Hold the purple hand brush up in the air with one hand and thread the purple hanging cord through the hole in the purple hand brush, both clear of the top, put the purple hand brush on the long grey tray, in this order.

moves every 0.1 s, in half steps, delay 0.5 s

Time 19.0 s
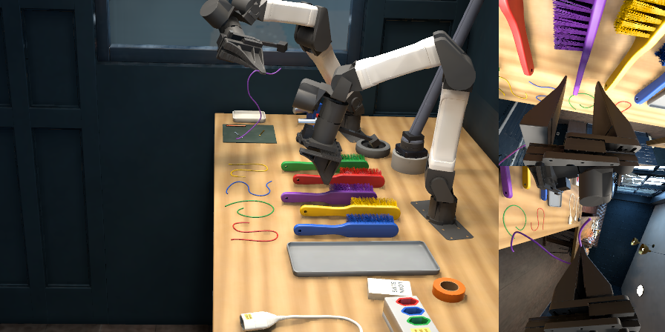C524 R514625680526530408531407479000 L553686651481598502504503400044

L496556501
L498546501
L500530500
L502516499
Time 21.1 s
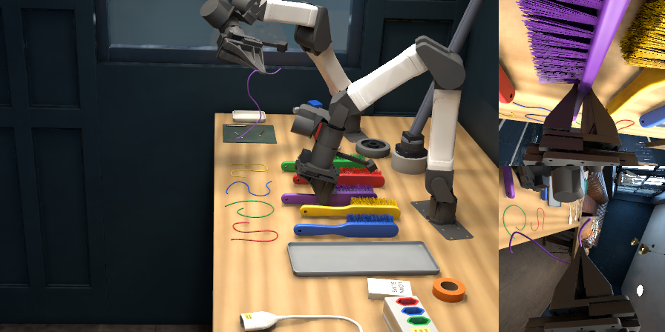C524 R514625680526530408531407479000 L552702650481598499504500400011

R525492471486496518500 L513392490515538522500
R523494472486496518500 L518404480517548528500
R523498472486496518500 L519412477517554532500
R522498470486496518500 L519414477518556534500
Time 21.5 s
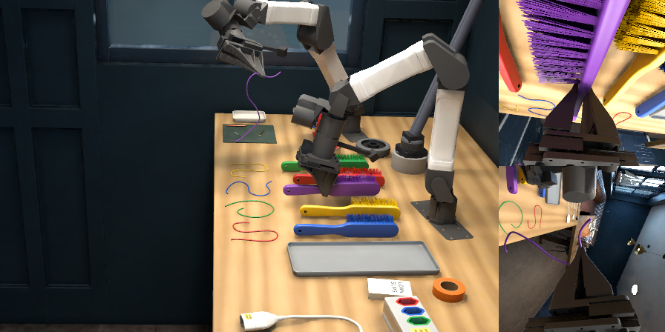C524 R514626677526527407535408483000 L553694650482598500504500400011

R522496470486496518500 L519414477520556535500
R523494472486496518500 L518418480519556533500
R523494472486496518500 L512424491519554531500
R523492472488496518500 L500432504516550530500
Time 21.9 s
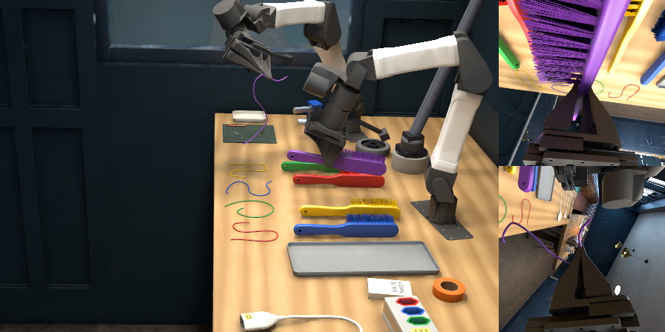C524 R519625671525521406547412493000 L555673647470594516478509403011

R521492472488496518500 L481448523514542525500
R521492477488496518500 L463464536512534519500
R517494483491496514500 L459480538510524513500
R512496487493498509500 L466488533506518510500
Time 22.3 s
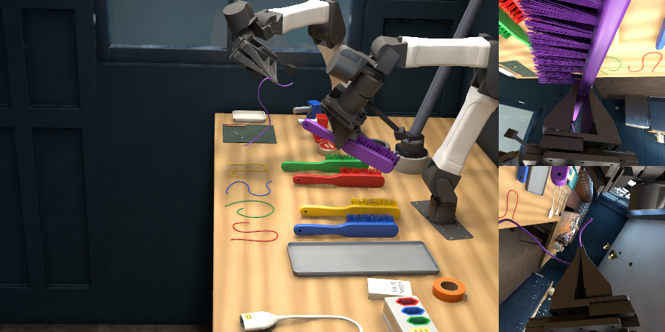C524 R522625666525517405556417501000 L558660644462585536447512416011

L478490521
hold
R502498499499500503500 L491492506
hold
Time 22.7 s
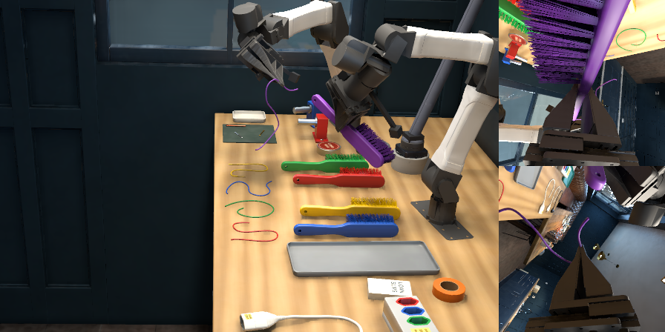C524 R526625660526512404565424508000 L556651647463575555424509436011

hold
hold
hold
hold
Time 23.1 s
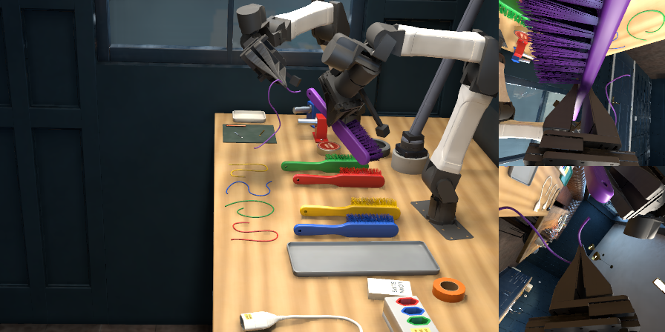C524 R527624659527511404567427511000 L552650651465573559419509442011

hold
hold
hold
hold
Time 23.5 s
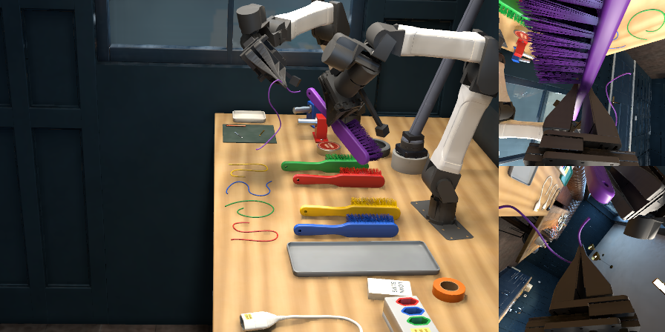C524 R527624659527511404567427511000 L552650651465573559419508442011

R513504495
R522512491
R523512493
R515504500
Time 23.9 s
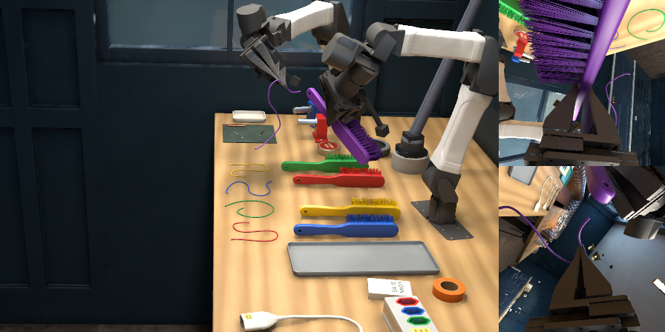C524 R527624659527511404567427511000 L552650651465573559419508442011

R509496505
R507492506
hold
hold
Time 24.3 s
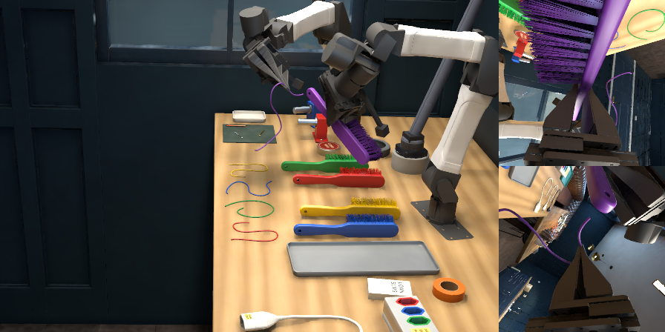C524 R529626658527511404568427511000 L552650651465573559419508442011

R503496501
hold
hold
hold
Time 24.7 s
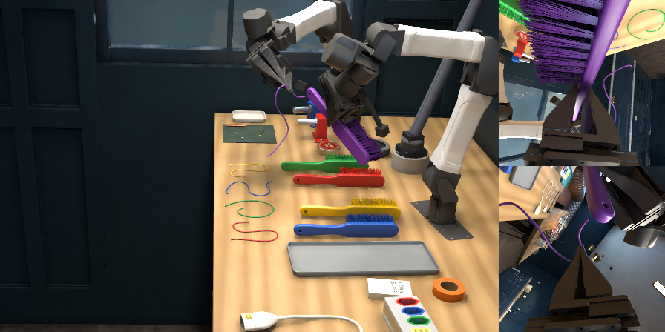C524 R531627658527511404568427511000 L552650651465573559419508442011

hold
hold
hold
hold
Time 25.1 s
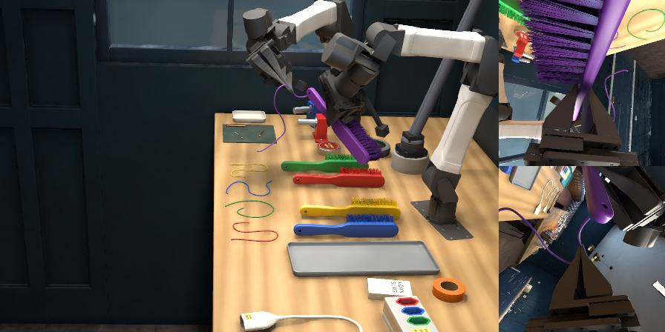C524 R531627658527511404568427511000 L552650651465573559419508442011

hold
hold
hold
hold
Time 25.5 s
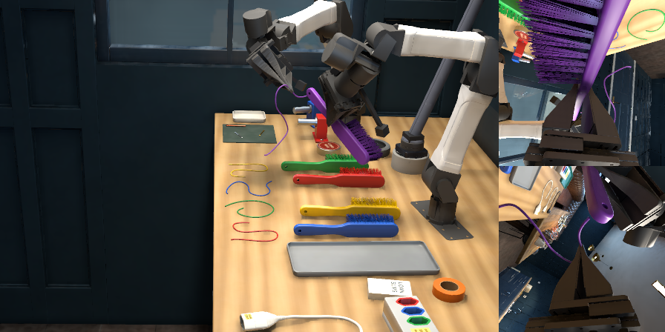C524 R531627658527511404568427511000 L552650651465573559419508442011

hold
hold
hold
R503492501
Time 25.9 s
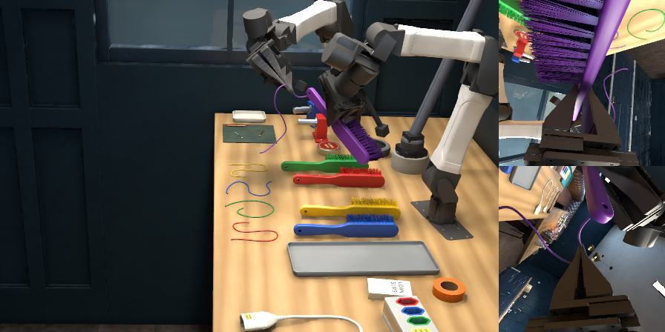C524 R531627658527511404568427511000 L552650651465573559419508442011

R505490502
R507490502
R506490504
hold
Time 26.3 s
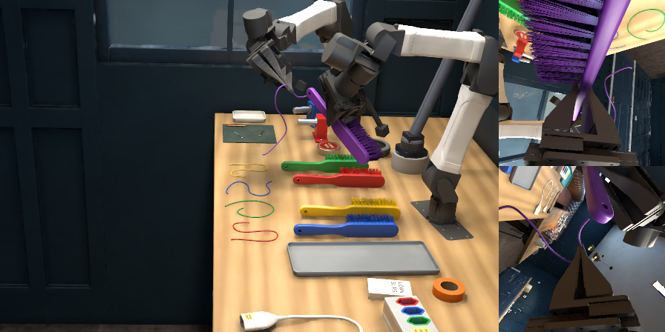C524 R531627658527511404568427511000 L552650651465573559419508442011

hold
hold
hold
hold
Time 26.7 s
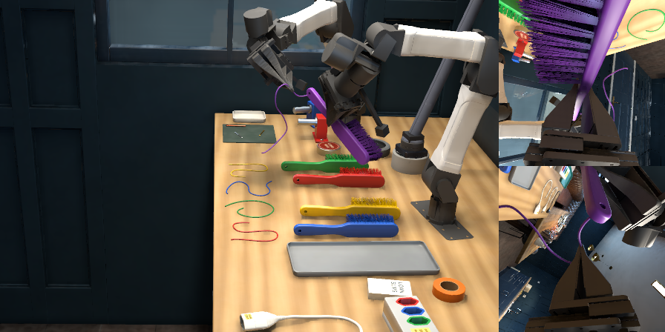C524 R531626658527511404568427511000 L552650651465573559419508442011

hold
hold
hold
hold
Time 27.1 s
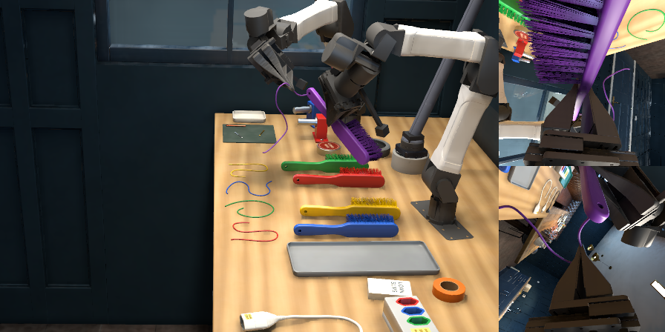C524 R531626659527511404568428511000 L552650651465573559419508442011

hold
hold
hold
hold
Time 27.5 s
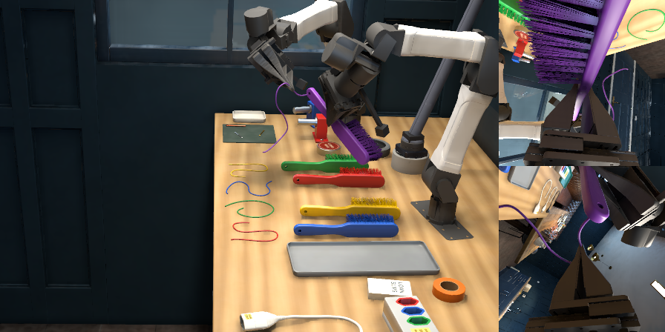C524 R531626659527511404568427511000 L552650651465573559419508442011

hold
hold
R505492502
R508490503
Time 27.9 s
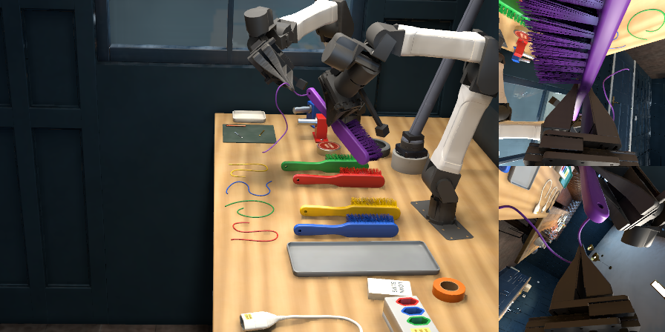C524 R531626659527511404568427511000 L552650651465573559419508442011

R510494505
R511496506
R509498507
R509498507501500497500
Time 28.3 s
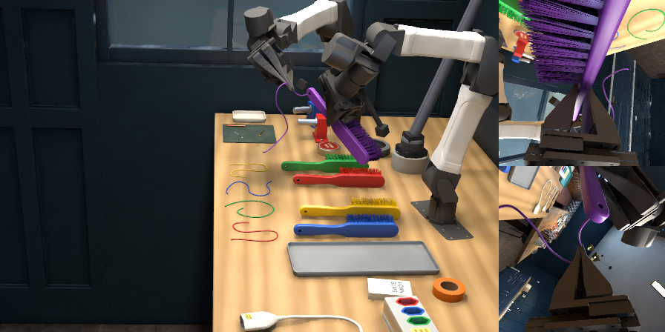C524 R532626659527510404568428511000 L552650651465573559419508442011

R511500506505498491500
R513502506509494486500
R517502504514490480500
R516502502515490479500
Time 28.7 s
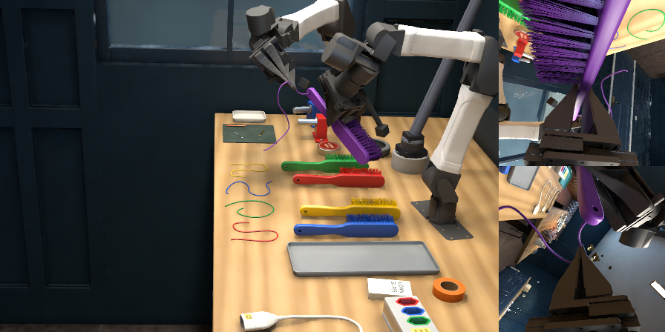C524 R533625660527511404568427511000 L552650651465573559419508442011

R514506503515490477500
R514508503516490476500
R514510503516490476500
R512508504516490476500
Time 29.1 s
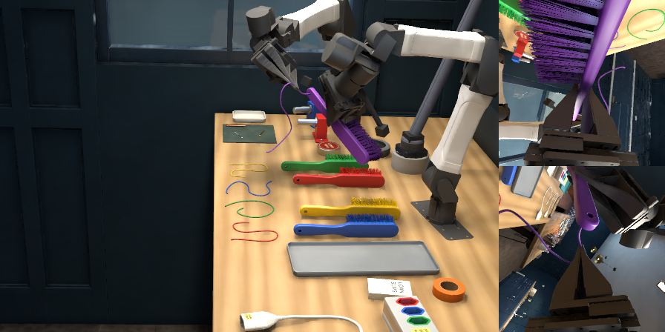C524 R535626661531513406561422509000 L552650651465573559419508442011

R513508506516490476500
R513506506516490476500
R507508508515492477500
R511508506513492478500
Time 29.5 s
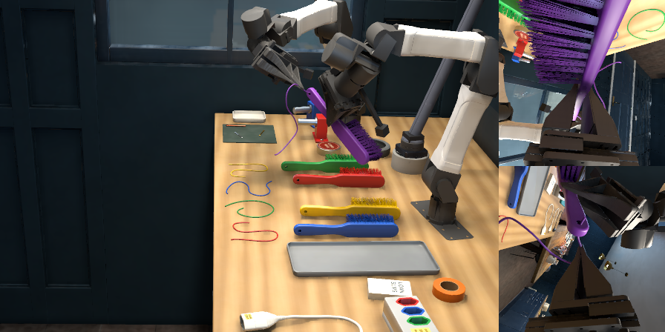C524 R537627662538518409549413504000 L552650651465573559419508442011

R509506505511494485500
R503502503505496491500
hold
hold
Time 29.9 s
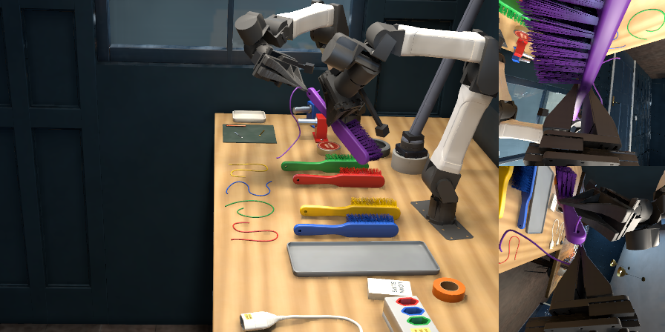C524 R539628663545520413538407498000 L552650651465573559419508442011

hold
hold
hold
hold
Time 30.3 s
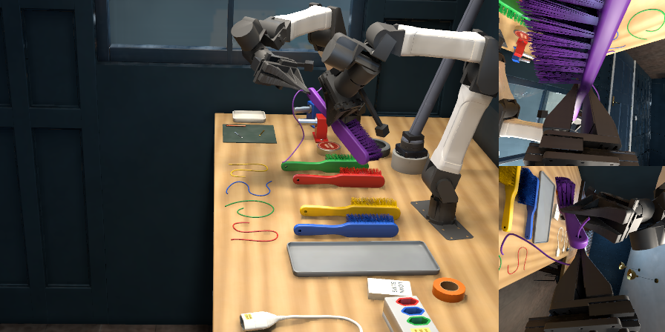C524 R540629663549521416530405494000 L552650651465573559419508442011

hold
hold
hold
hold
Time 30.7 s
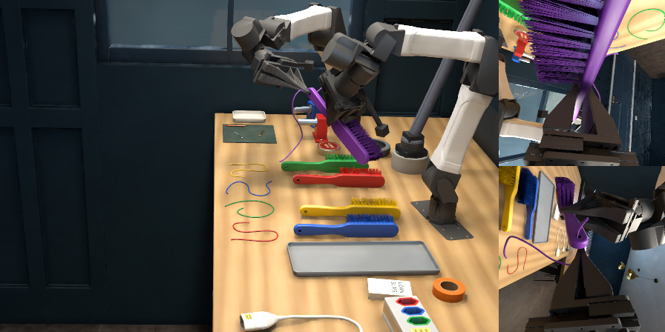C524 R540629663549521416530405494000 L552650651465573559419508442011

hold
hold
hold
hold
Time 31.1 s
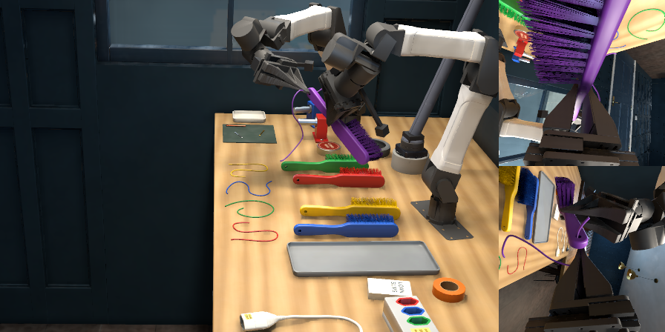C524 R540629663549521416530405494000 L552650651465573559419508442011

hold
hold
hold
hold
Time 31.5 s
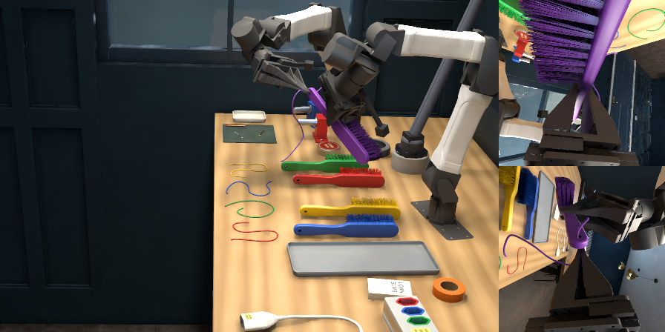C524 R540629663549521416530405494000 L552650651465572559419508442011

hold
hold
hold
hold
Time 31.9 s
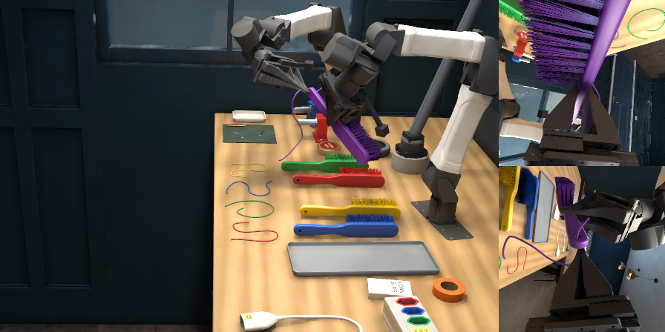C524 R540629663549521416530405494000 L552650651465572559419508442011

hold
hold
hold
hold
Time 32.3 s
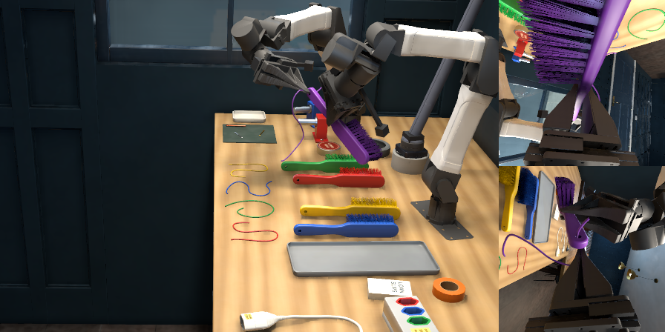C524 R540629663549521416530405494000 L552650651465572559419508442011

hold
hold
hold
hold
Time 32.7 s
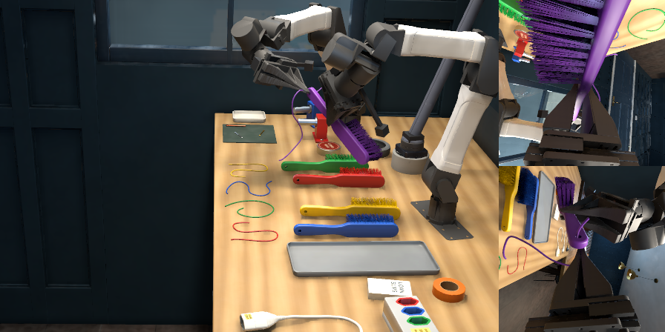C524 R540629663549521416530405494000 L552650651465572559419508442011

hold
hold
hold
hold
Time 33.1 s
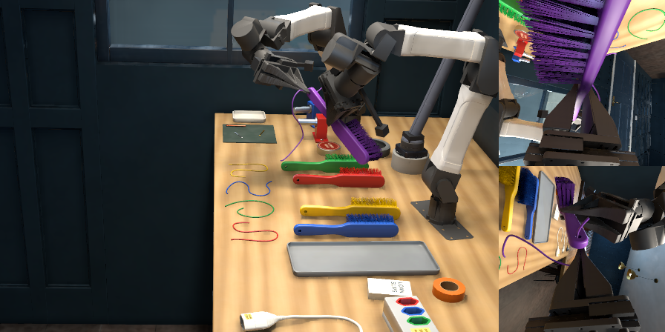C524 R540629663549521416530405494000 L552650651465572559419508442011

hold
hold
hold
hold
hold
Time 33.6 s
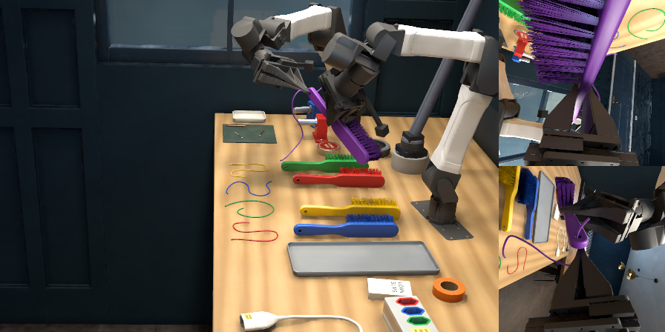C524 R540629663549521416530405494000 L552650651465572559419508442011

hold
hold
hold
hold
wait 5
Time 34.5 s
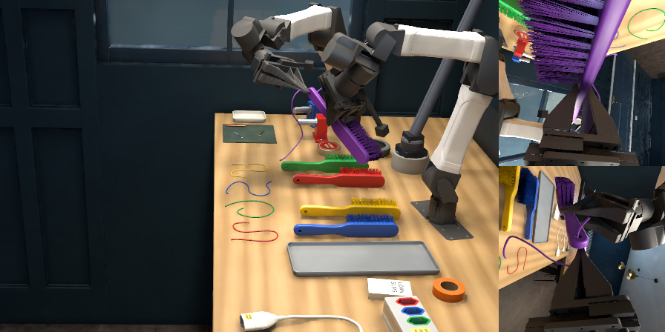C524 R540629663549521416530405494000 L552650651465572559419508442011

hold
hold
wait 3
R501498502499498498538
hold
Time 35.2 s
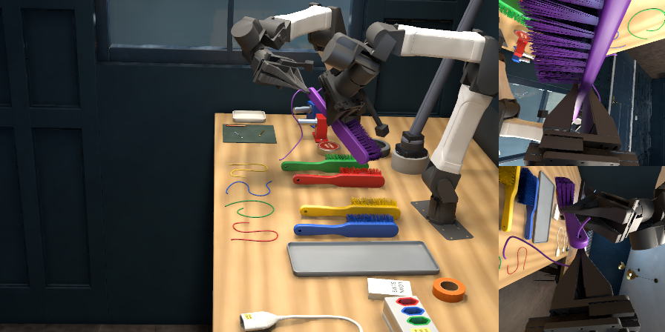C524 R540629663549521416530405494000 L552650651465572559419508442011

hold
hold
R503500503504502499500
R505506507512510502500
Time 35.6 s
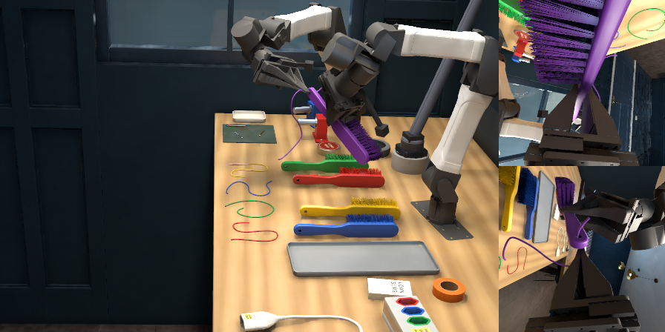C524 R540629663549521416530405494001 L552650651465572559419508442011

R503510514519522503504
R513506516519530503500
R521498515515536500500
R527492513513542499500
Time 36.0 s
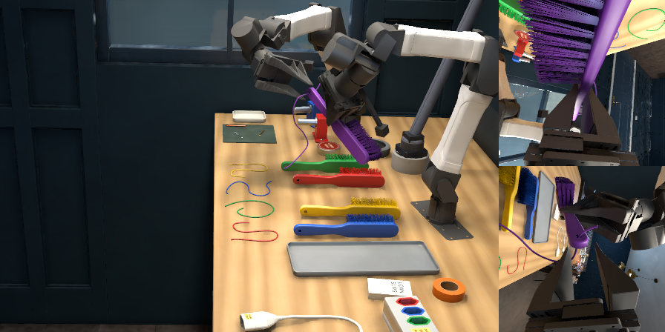C524 R541629663549521416530405494038 L552650651465572559419508442011

R527490513510544498500
R527492513509546496500
R522496513509542496500
R512498508506526498500
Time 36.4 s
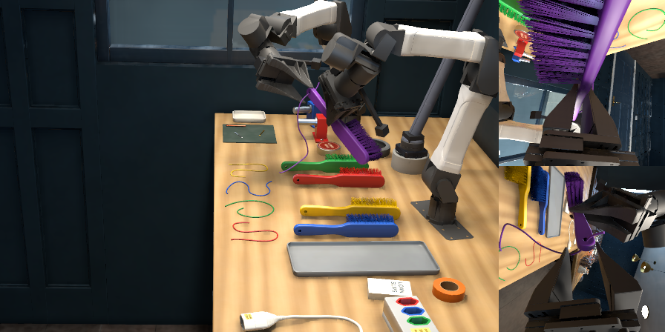C524 R542631666534532412529407477042 L552650651465572559419508442011

hold
hold
R503500501
hold
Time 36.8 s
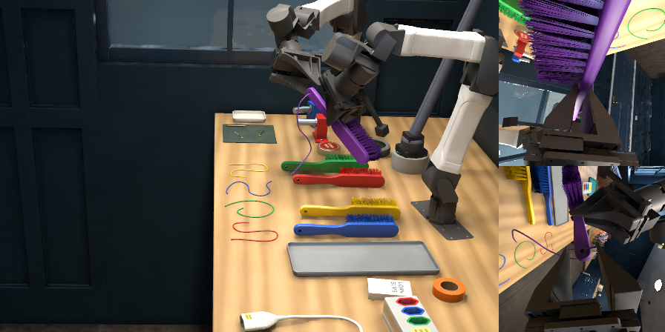C524 R546630668511538408520408465042 L552650651465572560419508442011

hold
hold
hold
hold
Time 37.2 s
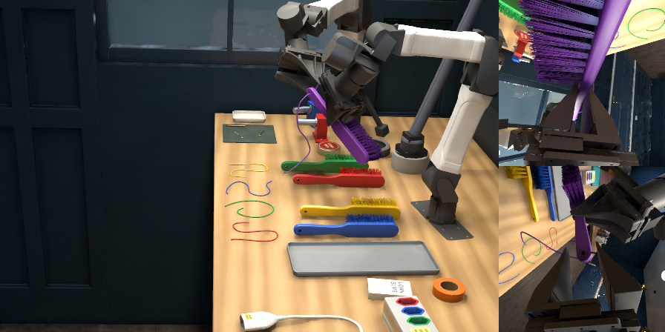C524 R547630668505539408517409462042 L552650651465572559419508442011

hold
hold
hold
hold
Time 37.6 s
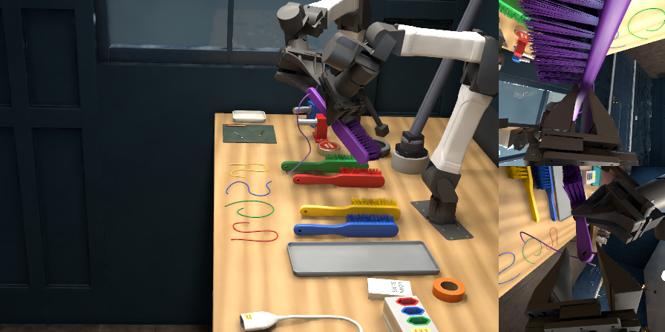C524 R547630668505539408516409462042 L552650651465572559419508442011

hold
hold
hold
R505496491500502500488
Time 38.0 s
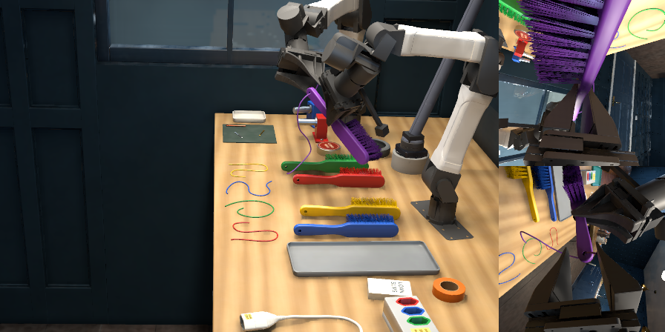C524 R547630668505539408516409462042 L552650651465572559419508442011

R508498486500502500460
R508496486498500501462
hold
hold
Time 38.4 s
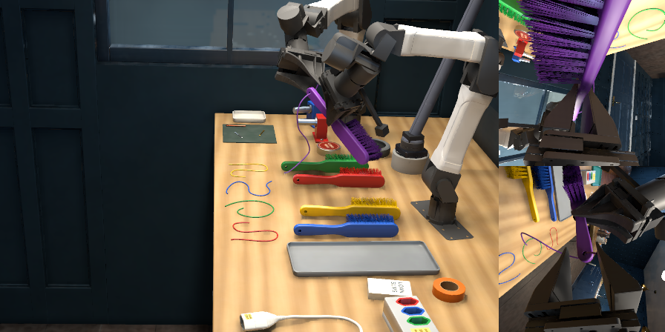C524 R547630668505539408516409462042 L552650651465572559419508442011

hold
hold
hold
hold
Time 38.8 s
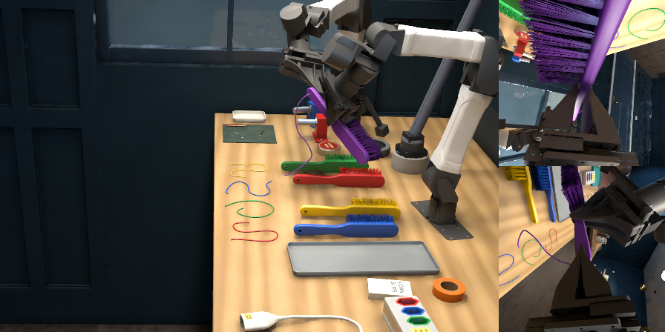C524 R549630667505539408516409462000 L552650651465572560419508442011

hold
hold
hold
hold
